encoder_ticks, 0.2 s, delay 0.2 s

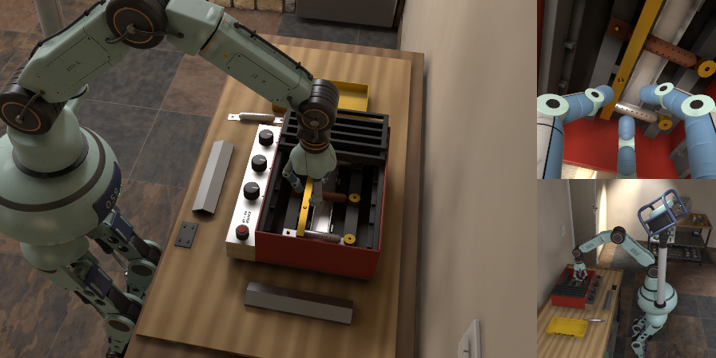R joints 0 37 82 0 55 8, 574 1 988, 0 -1 -100, 99 -13 0, 31, tips 0 -23 146, 20 12 147, -21 12 146. Torso joints 307. Base. Camera 634 -758 1954, -12 62 -77, 98 20 0
2046,2473,2979,2044,2678,2140,31,0,-23,146,20,12,147,-21,12,146,307,0,0,2048

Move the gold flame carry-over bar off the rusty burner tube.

2025,2480,2989,2047,2659,2069,31,0,-23,147,20,12,147,-21,12,147,307,0,0,2048
